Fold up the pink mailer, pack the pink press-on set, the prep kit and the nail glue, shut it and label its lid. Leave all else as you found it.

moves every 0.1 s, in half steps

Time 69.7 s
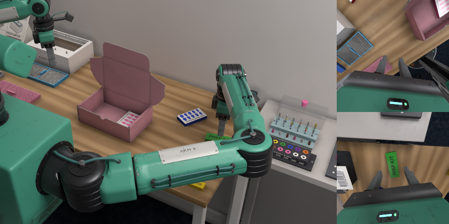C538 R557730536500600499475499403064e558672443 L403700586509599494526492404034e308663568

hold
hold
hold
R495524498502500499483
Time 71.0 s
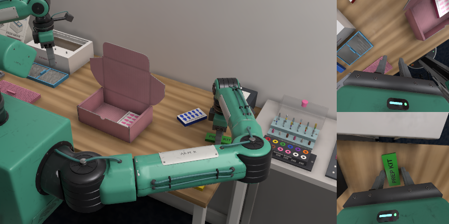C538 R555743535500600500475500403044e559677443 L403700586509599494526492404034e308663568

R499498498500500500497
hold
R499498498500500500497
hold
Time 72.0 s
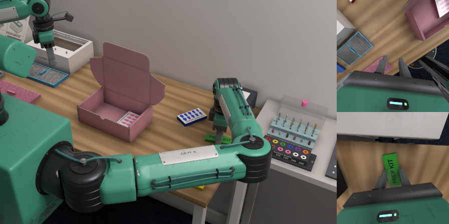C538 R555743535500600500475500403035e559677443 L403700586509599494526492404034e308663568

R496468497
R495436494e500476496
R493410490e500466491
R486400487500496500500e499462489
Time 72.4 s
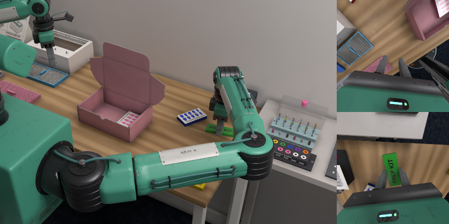C538 R554732534500600500475500403035e559673441 L403700586509599494526492404034e308663568

R468404485500482500500e497464495
R445416486500466500500
R422446489500450500500
R405474491500436500500
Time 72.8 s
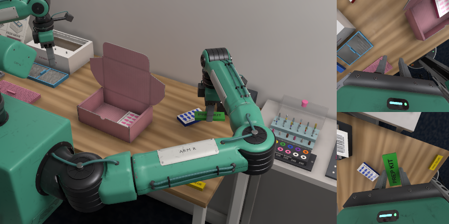C538 R543714532500600501499501400035e558666440 L403700586509599494526492404034e308663568

R399492492498432501500
R397496493498430501500e492490531
R396498495500430500500
R397498502500432500500
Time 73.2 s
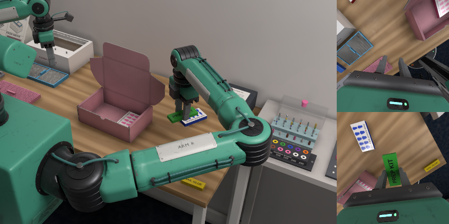C538 R518713531501600500555500417035e557665445 L403700586509599494526492404034e308663568

R396500511499434503500
R397502522499438503500
R401502536500454500500e469492579
R404502545500470500500e458488589
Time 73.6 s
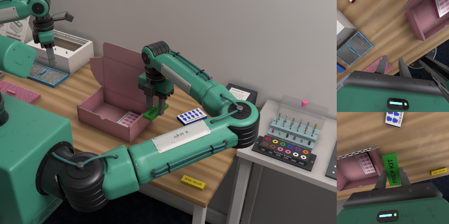C538 R498714536500600500583500444035e552664460 L403700586509599494526492404034e308663568

R407504551500484500500e454494589
R411506555501494502500e449500588
R411506560e443498586
R413506559
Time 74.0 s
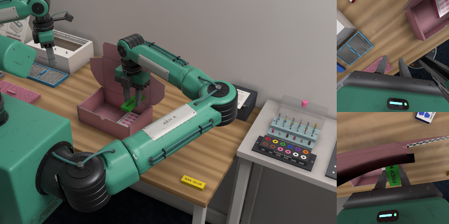C538 R476715550500600500587500450035e540662479 L403700586509599494526492404034e308663568

R413506559
R419514556502500499500
R439542543
R461572525
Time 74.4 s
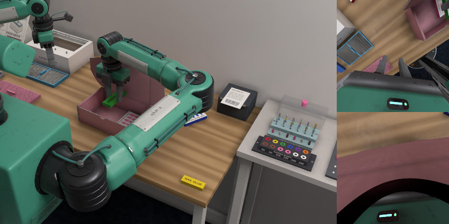C538 R460723561500600499587499450035e527665495 L402700586509599494526492404034e308663568

R482592509e487544518
R496592502
R503574496
R503550496
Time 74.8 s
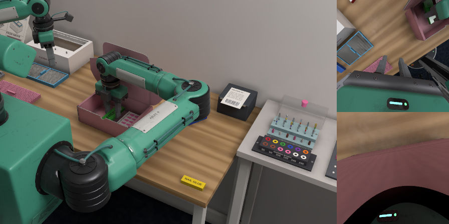C538 R458741562500600500587500450035e525674498 L403700586509599494526492404034e308663568

R501524497
L501498497
hold
hold
R501500497500500500509
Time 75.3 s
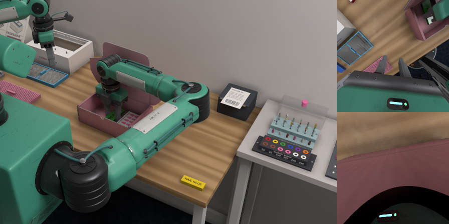C538 R459743562500600500587500450035e525676498 L403700586509599494526492404034e308663568

hold
hold
hold
R501482497
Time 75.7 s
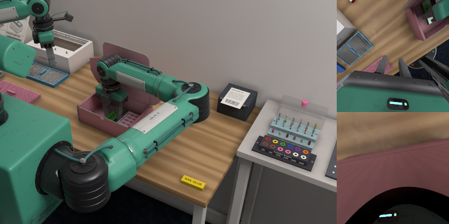C538 R459743562500600500587500450044e525676498 L403700586509599494526492404034e308663568

R501456497
R501428497
R501406497e496448497
R514406488
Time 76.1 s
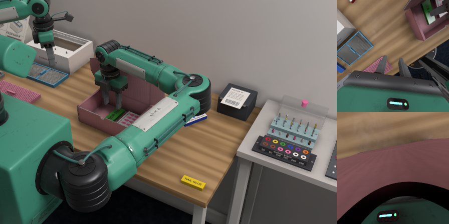C538 R459726562500600500587500450044e525669497 L403700586509599494526492404034e308663568

R537422472
R560450455
R577472444
R583486439
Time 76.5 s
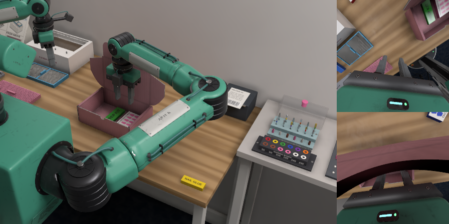C538 R473717552500600500587500450044e535663486 L403700586509599494526492404034e308663568

R585488438e560496421
R583488439498498501500
R584490436498494501500
R581492431500484500500
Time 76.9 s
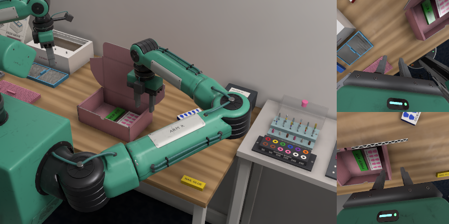C538 R489715540500600500588500452044e548664468 L403700586509599494526492404034e308663568

R575492427500472500500
R568494422500458500500e536508409
R561496419499444498500e533510406
R553496420499436498500e527514409
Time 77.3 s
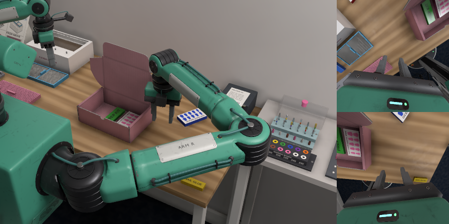C538 R506713522500600501599500487044e557666447 L403700586509599494526492404034e308663568

R550498422498432501500e520514413
R547500421498432501500
R545498422500430500500
R544498425500432500500
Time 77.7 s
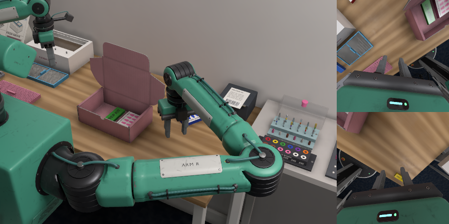C538 R516713505500600501592500539044e560670426 L403700586509599494526492404034e308663568

R546498424497432499500
R545504422497432499500
R545510422500430500500
R541532431500438500500
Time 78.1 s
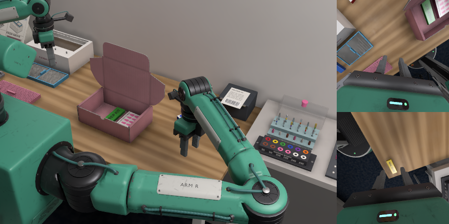C538 R527716488500600500561500579044e559674404 L403700586509599494526492404034e308663568

R531562448500452500500
R519572467500470500500
R506566486500486500500
R500544496
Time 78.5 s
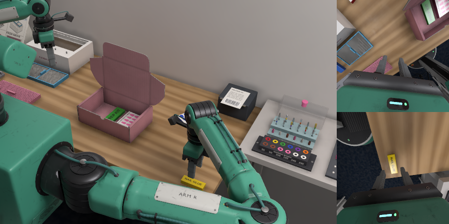C538 R531729482500600500545500589044e557678393 L403700586509599494526492404034e308663568

R499518498
R497502499
hold
hold
R499524498500500500493
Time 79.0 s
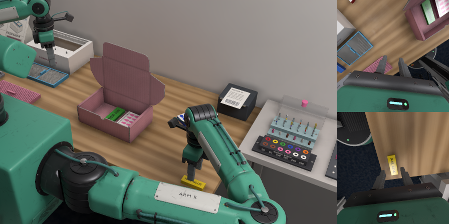C538 R530732482500600500545500589044e557679393 L403700586509599494526492404034e308663568

R499548498
R499552498
R499544498
R499524498
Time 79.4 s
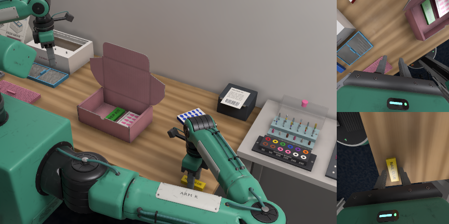C538 R531741482500600500545500589037e557681393 L403700586509599494526492404034e308663568

hold
hold
R497498499500500500497
hold
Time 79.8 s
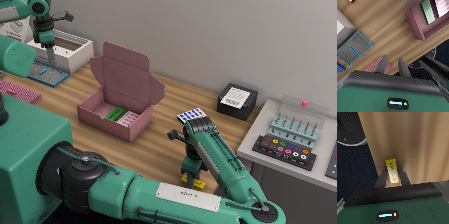C538 R530743482500600500545500589034e557681393 L403700586509599494526492404034e308663568

R499498498500500500497
hold
R500498500500500500497
hold
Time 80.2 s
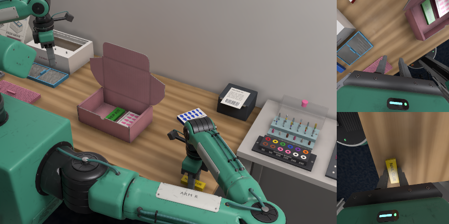C538 R531743482500600500545500589028e557681393 L403700586509599494526492404034e308663568

R497498499500500500497
hold
R499498498500500500497
hold
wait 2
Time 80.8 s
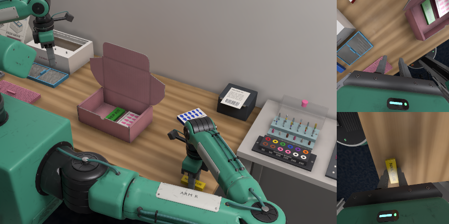C538 R531743482499600500545500589025e557681393 L403700586509599494526492404034e308663568

R497468499e502488504 Le503500501
R497436499
R498412501
R496402505499504498500
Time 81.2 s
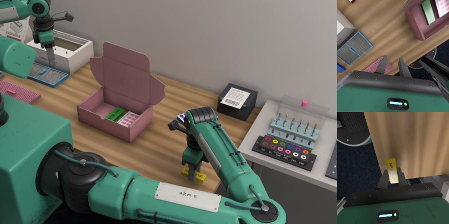C538 R530732482500600500545500589025e557678393 L403700586509599494526492404034e308663568

R484404522499520498500
R472416542500538500500
R462446561500554500500
R454474571500566500500e512472597
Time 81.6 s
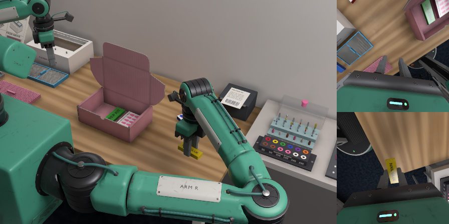C538 R526715489500600500562500578025e560674406 L403700586509599494526492404034e308663568

R451492575500570500500
R451496575499570498500
R449500576500570500500
R451500575502570499500
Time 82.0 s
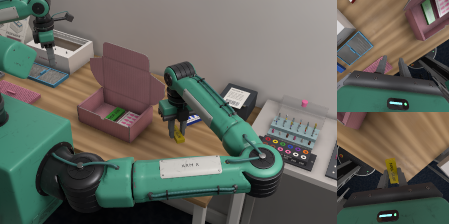C538 R515714508500600499595500530025e560669428 L403700586509599494526492404034e308663568

R451498575502570499500
R449498576502570499500e480482596
R446500578502568499500e474480597
R440500579502564499500e467484601
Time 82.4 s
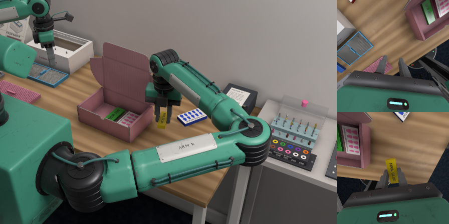C538 R503714525500600500598500478025e556665449 L403700586509599494526492404034e308663568

R431500576500550500500e460490602
R425502573501536502500e454488598
R419504565503522501500e452492590
R416504559
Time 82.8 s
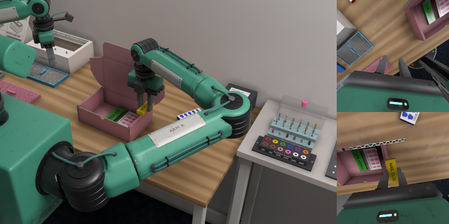C538 R487714542500600499587500451025e546663470 L403700586509599494526492404034e308663568

R412504557502502499500
R412504557
R412504557
R413504559e427500576
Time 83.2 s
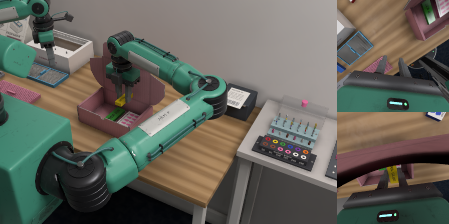C538 R468716555500600499586499450025e533663489 L403700586509599494526492404034e308663568

R413504559e422498572
R418510554e425506564
R437542539e443524547
R463574524e465540532
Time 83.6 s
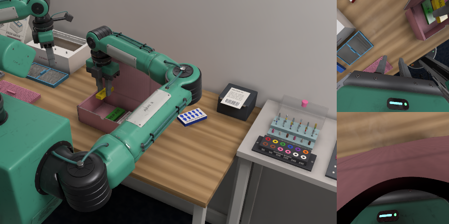C538 R450720567501600499587499450025e517664502 L402700586509599494526492404034e308663568

R487590509e488550515
R497592499e496552509
R500574496e497542506
R501550497
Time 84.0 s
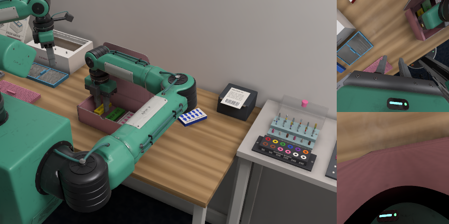C538 R448740568500600500587499450025e515674505 L403700586509599494526492404034e308663568

R501522497
hold
R501500497
hold
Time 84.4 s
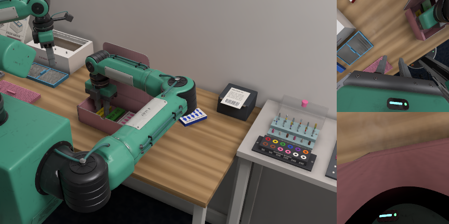C538 R448743568500600500587500450025e515676505 L403700586509599494526492404034e308663568

R501500497500500500509 L501498497500500500496
hold
R501494497
R501470497
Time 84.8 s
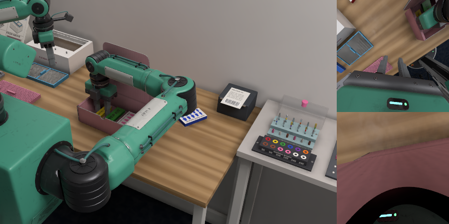C538 R448742568500600500587500450034e515676505 L403700586509599494526492404030e308663568

R501440497
R501416497
R504404495e503450492
R522410482501494502500
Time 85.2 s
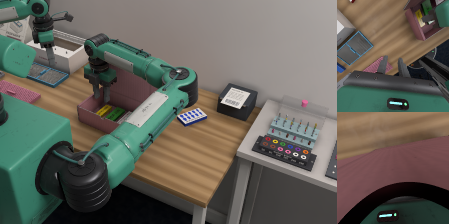C538 R449724568500600500587500450034e516667504 L403700586509599494526492404030e308663568

R542426464501488502500
R564450449503484501500
R577470440503480501500
R580478436503480501500e569494433
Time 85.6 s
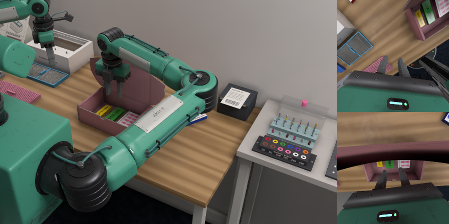C538 R463714557499600502593502462034e529663493 L403700586509599494526492404030e308663568

R580478436501480502500e566492427
R580476436501478502500
R580476438503478501500
R582474441503472501500
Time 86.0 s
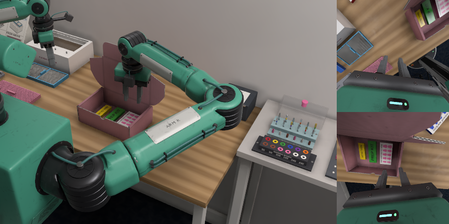C538 R481709543498600504598503479034e543662475 L403700586509599494526492404030e308663568

R582468449504462503500
R576460465505450502500
R569454480508440503500e525500444 L504496498502504499500
R557452497508434503500e517498459 L526484502503520496500
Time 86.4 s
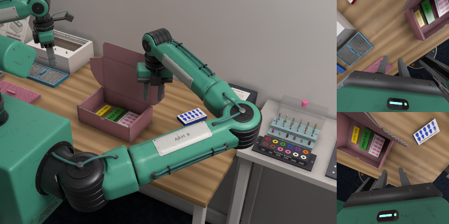C538 R497700537493599508598505519034e552663458 L404699586510599495523492403030e308663568

R547454507508432503500e508500480 L552468505503540494500
R540458520508432503500e500502500 L574460509504556491500
R533462528507432501500e494498514 L589458510504564491500
R517470545506434499500 L598464510507564492500
